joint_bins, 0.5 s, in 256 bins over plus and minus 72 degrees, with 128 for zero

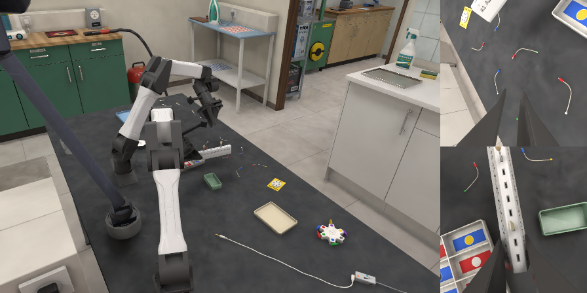R joints 74 48 56 67 120 -106, 317 157 85, 52 -1 -85, -3 -100 0, 27. L joints -21 38 71 78 45 10, 449 316 111, 18 -69 -70, -49 56 -67, 18. Camera -62 -728 727, 40 75 -53, 89 -45 3

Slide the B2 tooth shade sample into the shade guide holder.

128 128 128 128 128 128 74 119 139 105 129 139 76 62
